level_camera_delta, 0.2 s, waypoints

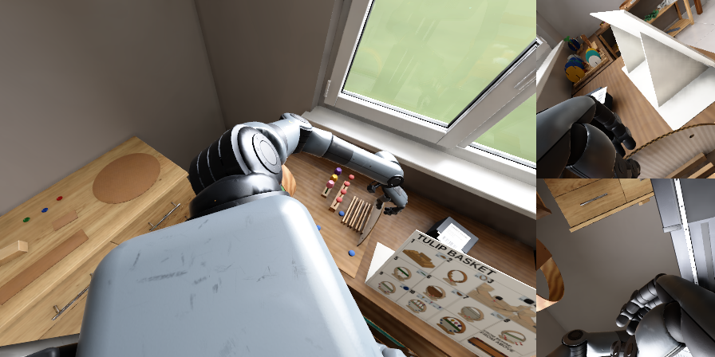R 171 569 41, -1 -53 85, -100 -3 -3, 18, tips 17 30 123, 25 64 124, 6 64 125, -13 40 67. L 466 663 311, 0 100 0, -82 0 57, 12, tips 17 -33 124, 25 -62 125, 6 -61 125, -13 -41 67. Base. Head 71 55. Camera 814, 0 82 57, 100 0 0

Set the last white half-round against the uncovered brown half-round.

R500500500500500500501t500500500i500499500m500499500r500500499 L499504500500500500499t500500500i500501499m500500499r500500500 B500500500
